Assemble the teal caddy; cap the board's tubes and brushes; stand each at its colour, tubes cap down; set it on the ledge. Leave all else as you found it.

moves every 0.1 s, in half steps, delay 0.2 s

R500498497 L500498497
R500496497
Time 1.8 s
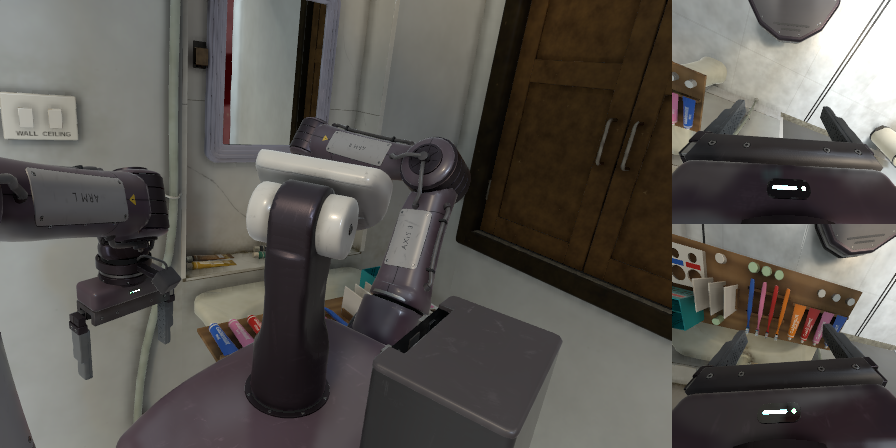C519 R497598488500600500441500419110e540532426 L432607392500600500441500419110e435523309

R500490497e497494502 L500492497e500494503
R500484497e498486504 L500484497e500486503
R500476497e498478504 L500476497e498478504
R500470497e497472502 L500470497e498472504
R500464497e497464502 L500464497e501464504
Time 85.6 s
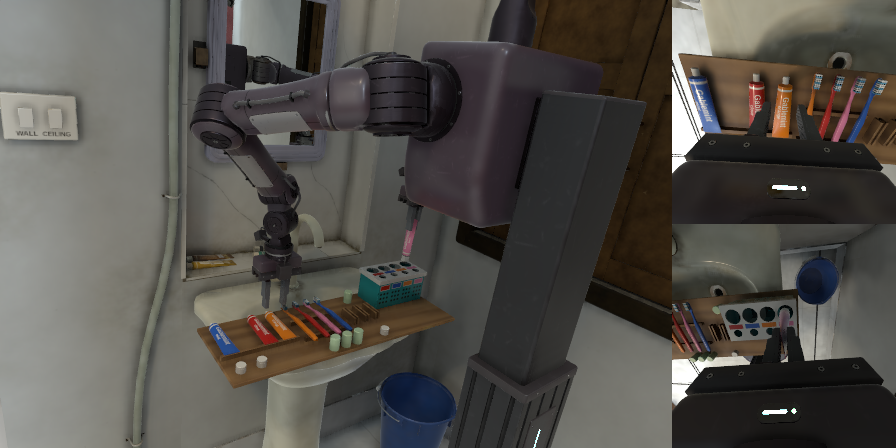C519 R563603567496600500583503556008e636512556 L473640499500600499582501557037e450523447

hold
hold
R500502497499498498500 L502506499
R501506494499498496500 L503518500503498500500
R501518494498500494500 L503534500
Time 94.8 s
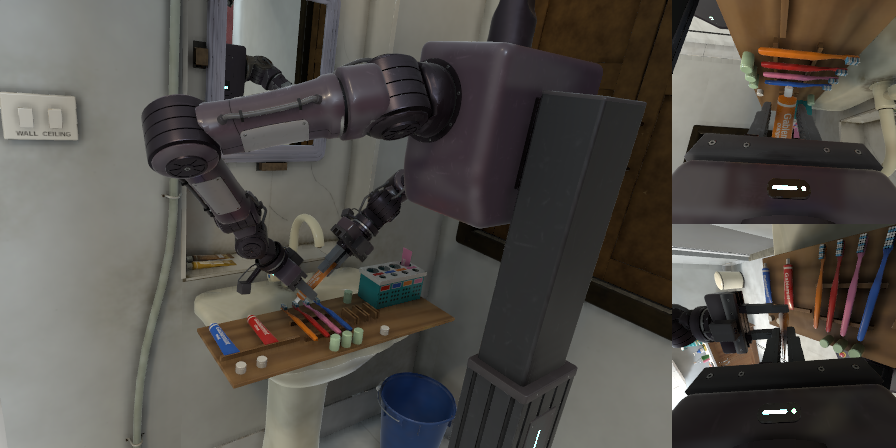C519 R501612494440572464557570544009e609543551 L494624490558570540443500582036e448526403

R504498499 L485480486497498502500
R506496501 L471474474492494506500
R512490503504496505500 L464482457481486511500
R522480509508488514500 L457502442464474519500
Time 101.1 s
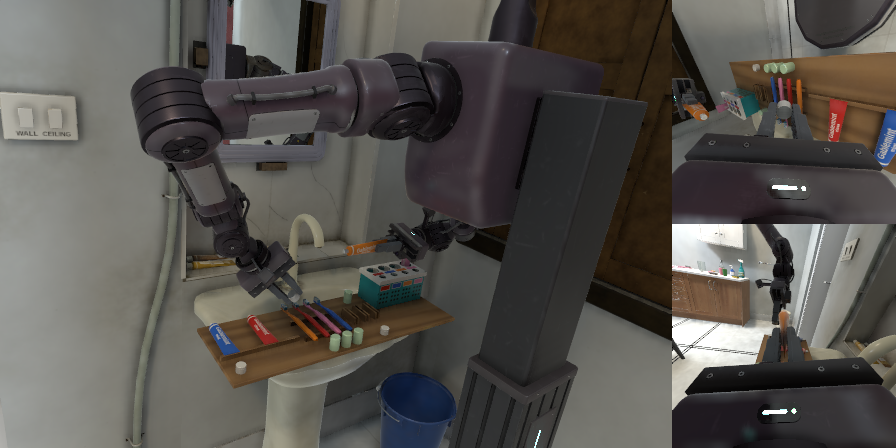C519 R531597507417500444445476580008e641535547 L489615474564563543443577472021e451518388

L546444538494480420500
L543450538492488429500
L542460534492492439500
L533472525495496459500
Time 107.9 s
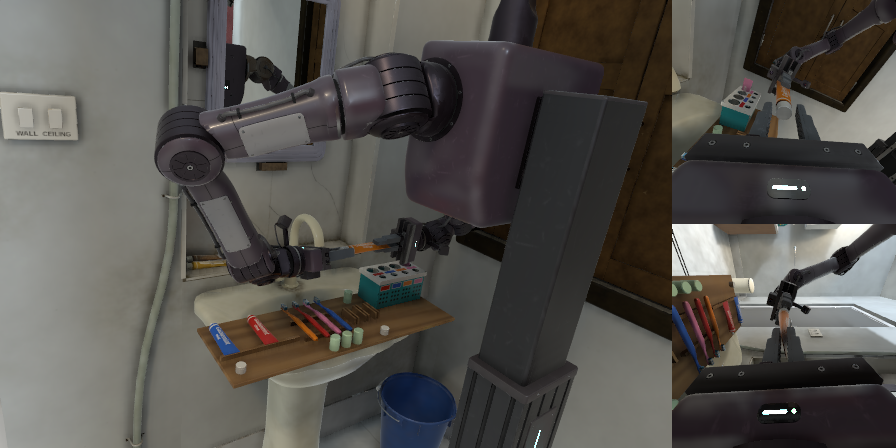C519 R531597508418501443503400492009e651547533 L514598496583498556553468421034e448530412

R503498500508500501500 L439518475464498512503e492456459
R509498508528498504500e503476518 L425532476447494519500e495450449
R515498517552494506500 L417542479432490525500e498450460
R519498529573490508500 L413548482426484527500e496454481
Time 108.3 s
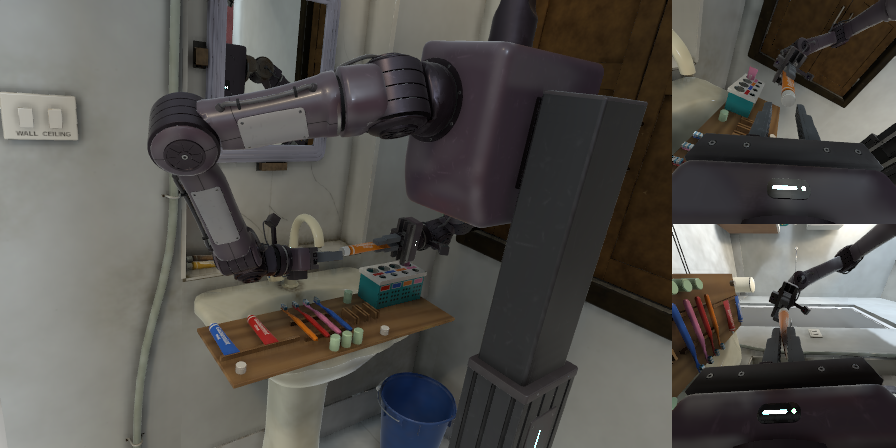C519 R531597508418504443504401487009e652544534 L503601492581514556556457430034e447522403

R522500536585484512500 L411552484425478530500
R522500541590476511500 L410554482428472533500
R522500541590470508500 L410554482430466534500
R524500542590462508500 L408554483434462536500
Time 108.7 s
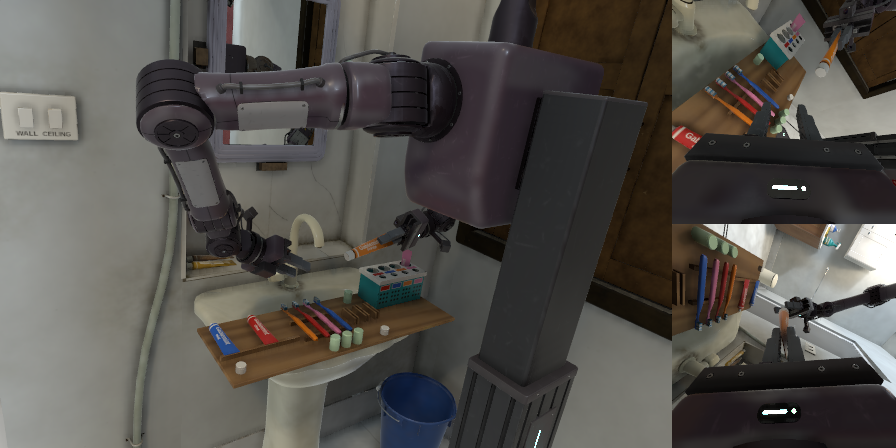C519 R535597515422530445516425436009e654533539 L484612487566559546574441469037e446513401

R524500542586456506500 L408554483440458539500
R522502543581450505500 L408554483445454543500
R522502543578446502500 L411556484449454545500
R523502545573440498500 L418558486459458542500e497512584
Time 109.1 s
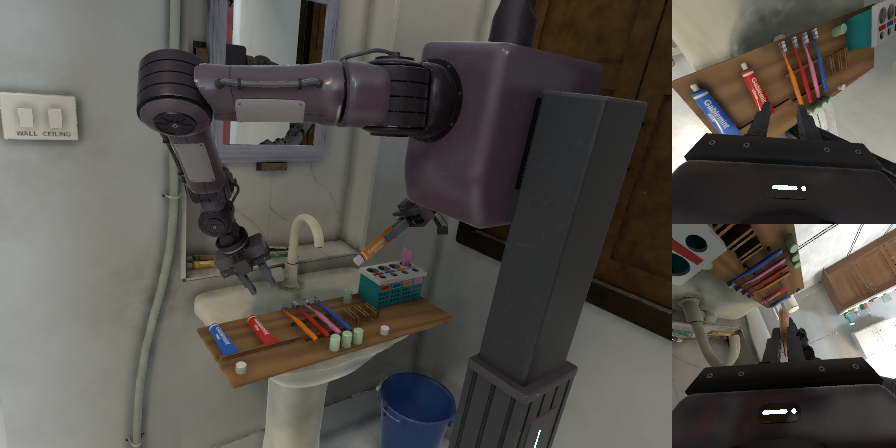C519 R539597525435560454544480412009e654526543 L463624483535590525589460520037e444512410

R523500545571434495500 L430556489468464538500e503524575
R523500545566430491500 L451548491481476524500e506534552
R524502542562426489500 L474536495491488512500e507528530
R524502542555424487500 L489518495
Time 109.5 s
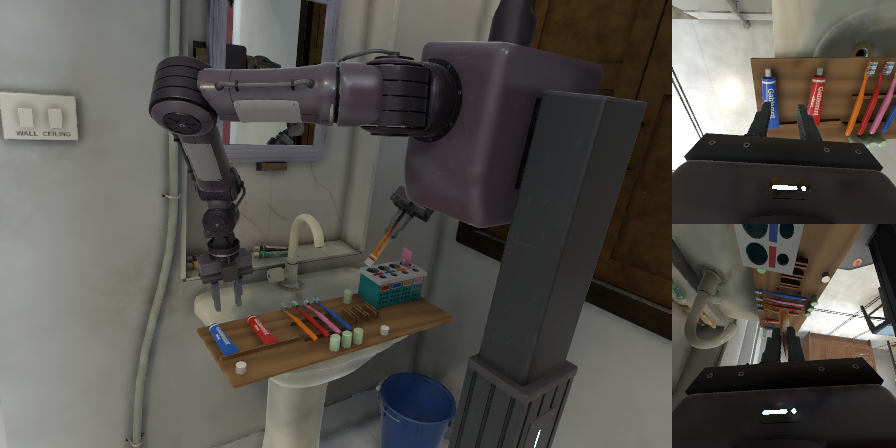C519 R544598536455583468580522444009e647524548 L446636480503600502585496553037e444517424

R525502544549422482500 L499504498500500503500
R523502545543418478500e430466539
R523504545538420474500e428438541
R522504546529434476500e435440530 L502500499
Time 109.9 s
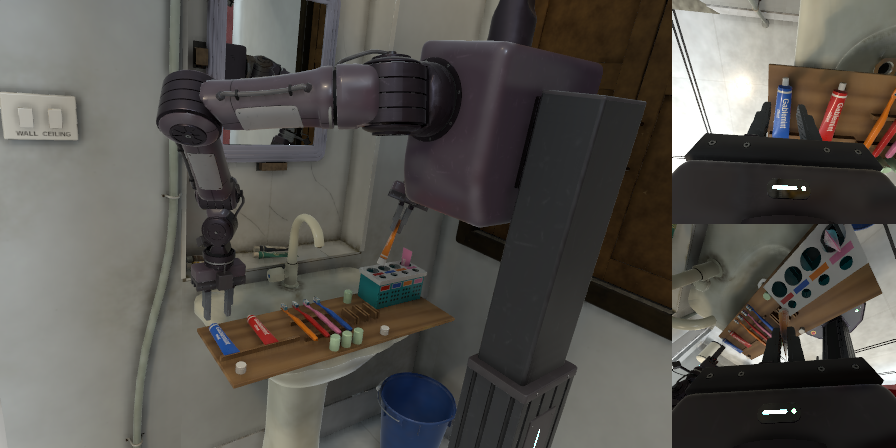C519 R549598546479597485597523509009e635521555 L443640480500600500583500556037e444519425

R521506542520448480500e451456518
R517512537512470489500e470468510
R514516529505488496500
R510514517
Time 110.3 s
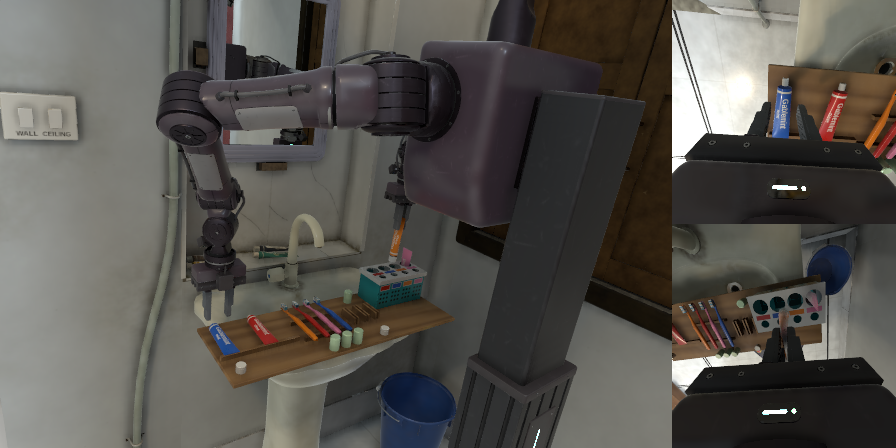C519 R553600556499600500584501554009e625510559 L443640480500600500583500556037e444518425

R506512508
R502506503
hold
hold
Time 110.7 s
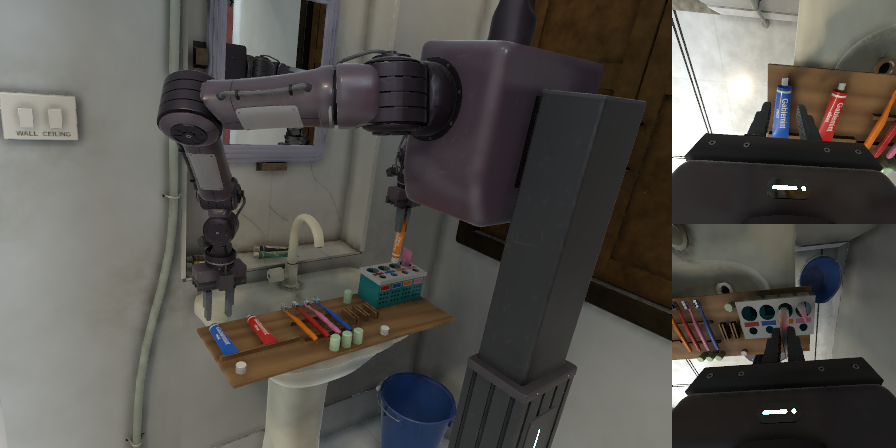C519 R555603560499600501582500557009e625510559 L444640480500600500583500556037e444518425

hold
hold
R502502499499500498500 L503506498
R502508499498500497500 L503516498
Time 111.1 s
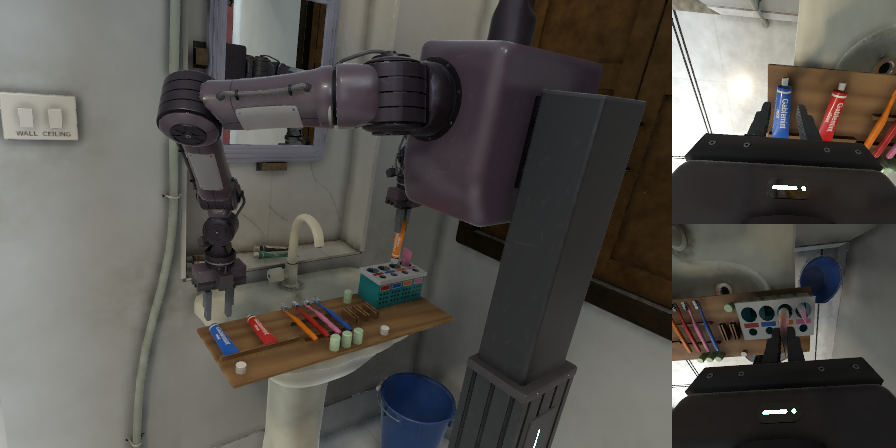C519 R555603560499600501583500556009e625510559 L443640480500600500583500556037e444518425

R502518499498500497500 L502532496
R502530499498500497500 L502542496500498500500
R502544499 L503542498
R502556499 L502534499
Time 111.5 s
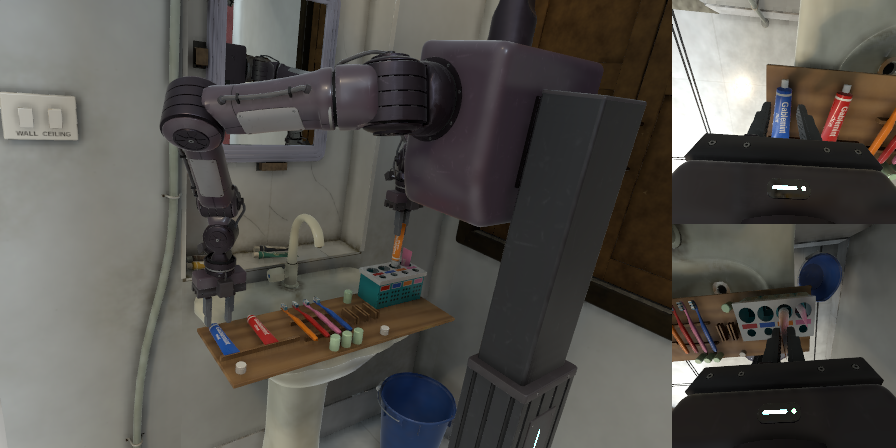C519 R555608560502600499582499557009e622512560 L444647479500600500583500556037e445522428

R503564498 L502522499
R503564498
R502554499 L502502499
R500542497 L502500499
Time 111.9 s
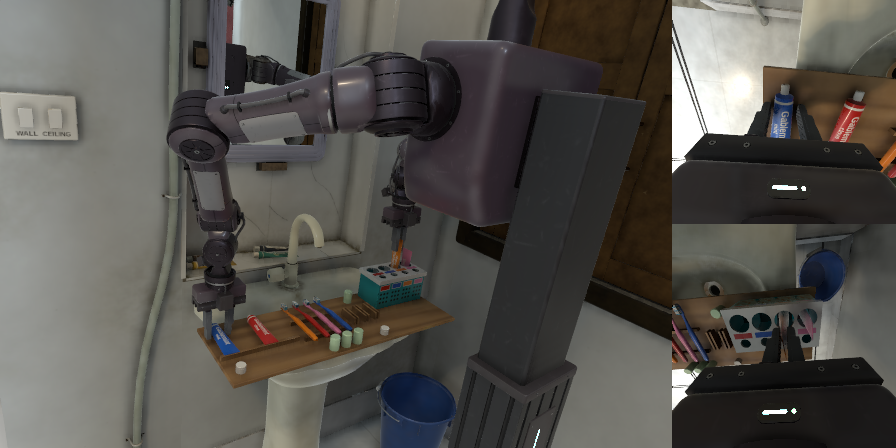C519 R555621560502600499583499556009e619518559 L444652479500600500582500557037e447526430

R502524499
R502510499
R502508499
R502508499500500500514 L503498500500500500485
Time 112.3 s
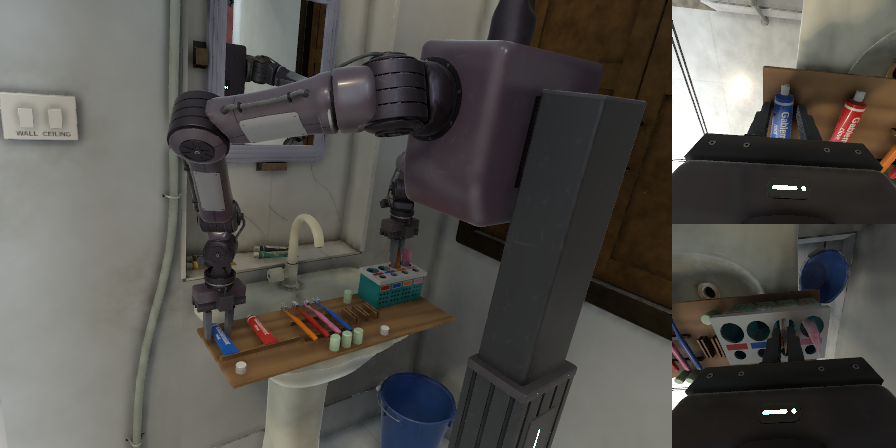C519 R555627560502600499583499556008e618521559 L444652479500600500582500557037e447526430

hold
hold
L500498500
hold
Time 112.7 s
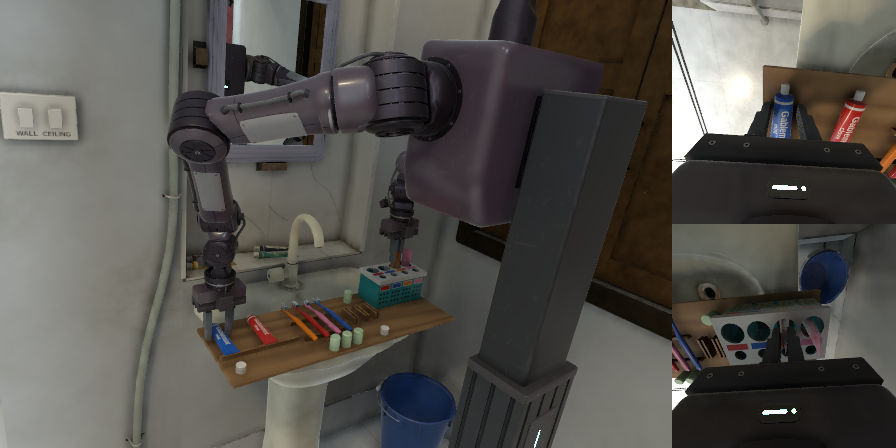C519 R554627560502600499583499556012e618521559 L444652479500600500582500557034e447526430

hold
hold
hold
R502498499
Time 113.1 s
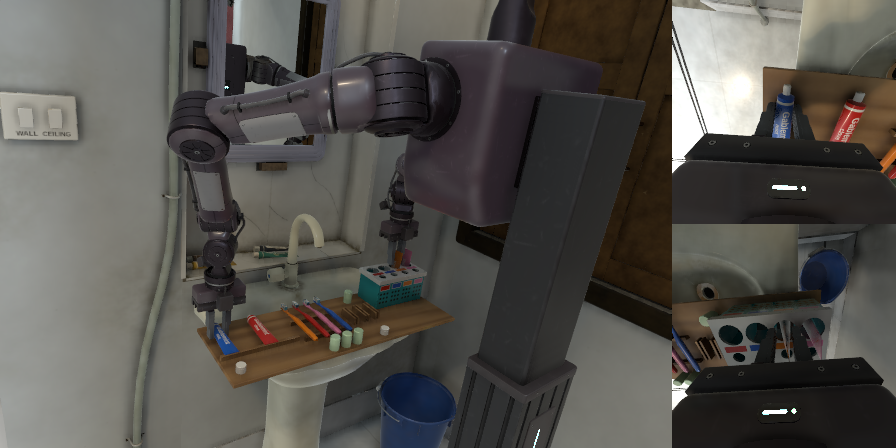C519 R555628560502600499583499556022e618521559 L444652479500600500582500557024e447526430

hold
hold
hold
hold
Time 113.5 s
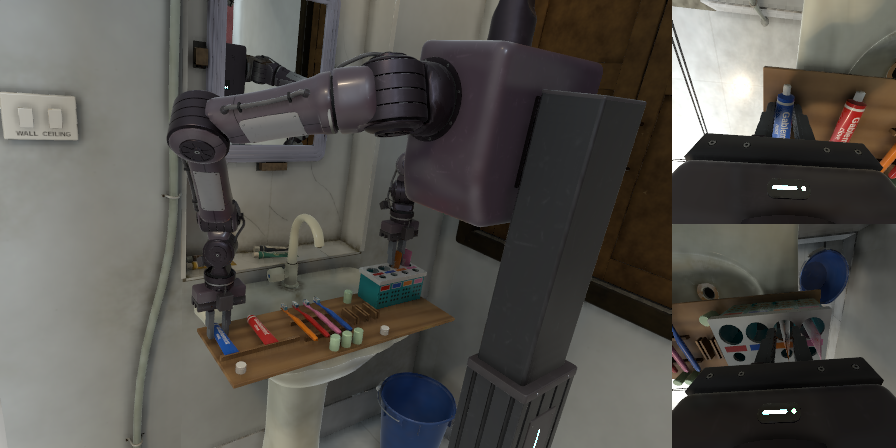C519 R555628560502600499583499556022e618521559 L444652479500600500582500557024e447526430

hold
R502490499 L502490499
R502478499e498486504 L503478498
R498460494498500501500 L510462500502498499500
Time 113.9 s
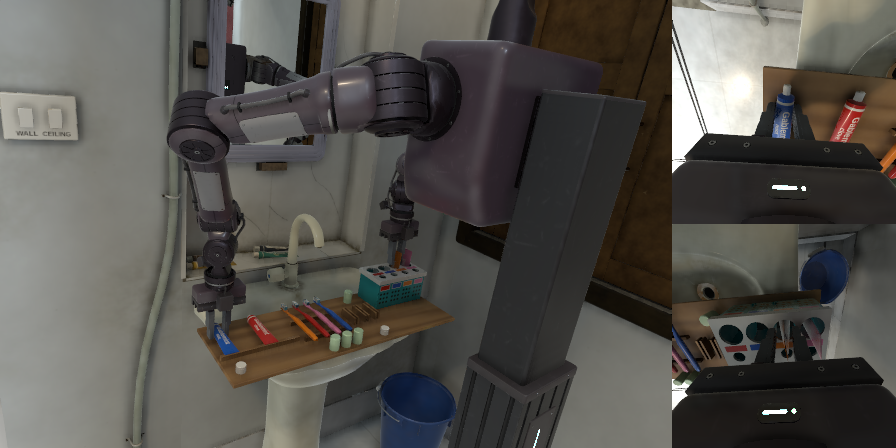C519 R555627560502600499582499557022e618521559 L444651479500600500583500556024e446525430

R492444486498500504504 L521450502502492496500
R478440467494500512500 L539446506505476489500
R461446447487500519500 L559450509507456480500
R447456427482500526500 L575456512509438468500e497492462
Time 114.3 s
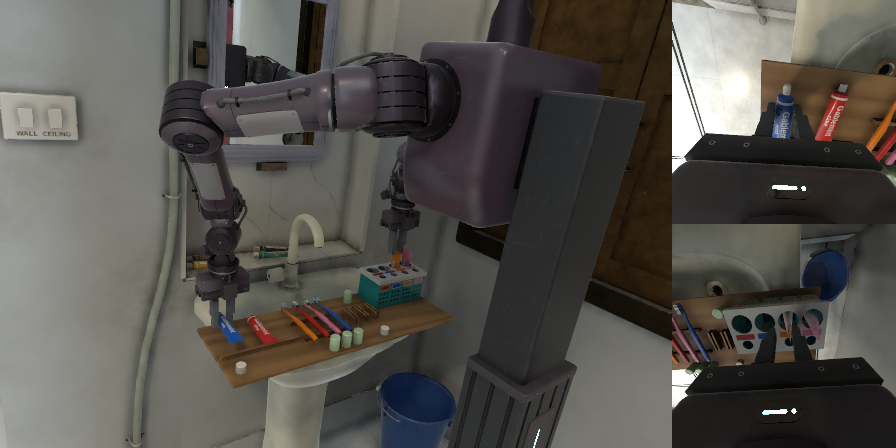C519 R552617556497600497582504557022e621516559 L449642480504600502577496564024e445521424

R434464414480500530500 L583462516509426461500
R428472406481502531500 L586466516505422456500
R427476405479502533500 L586468516500422453500
R427480405479500533500e498522497 L586468516495424449500
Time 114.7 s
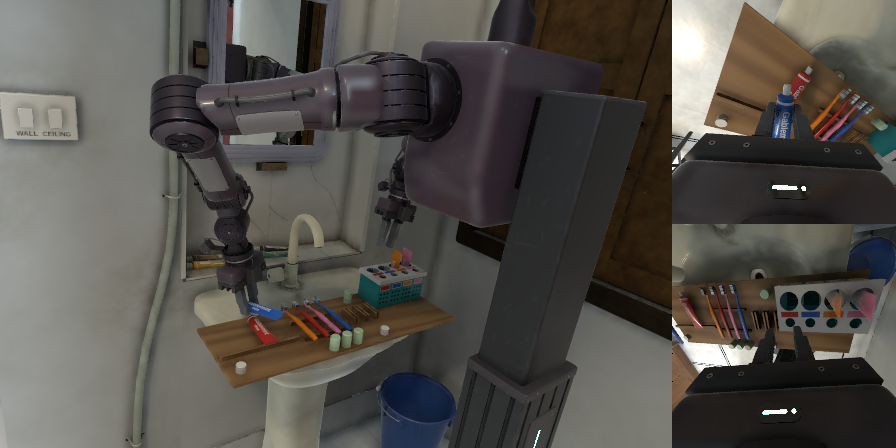C519 R538608538477596483579529554026e624518558 L466633484526595517530476592024e445520413

R428482406479500533500e490524497 L586468516491428444500
R427484405480500534500 L586470516486432443500
R427486407482500533500 L581472515484440445500
R432494414483500527500 L563478511486454458500
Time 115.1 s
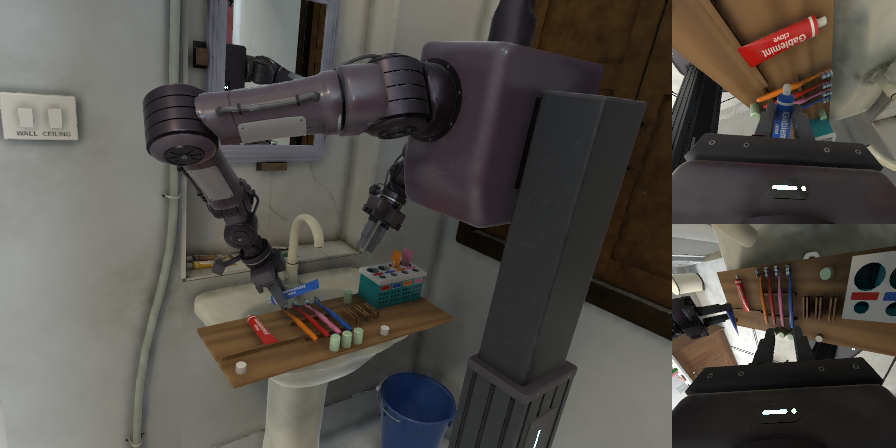C519 R522604517455583468569555547026e623524557 L485627488549581532468483593024e447524406

R437500425487500522500 L539484506489470471500
R453504446492500513500 L522490503495486484500
R472504466498500507500
R488504484
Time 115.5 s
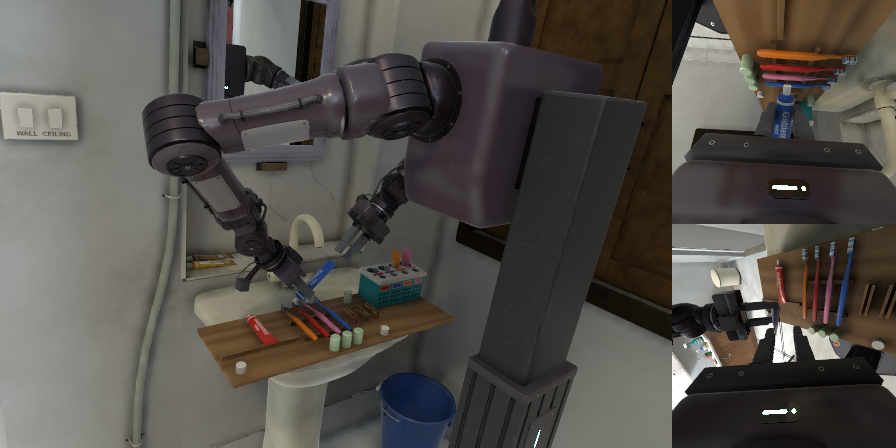C519 R509604501443572460559570541026e616533555 L494623490558571540444500583024e448526403

hold
hold
hold
hold
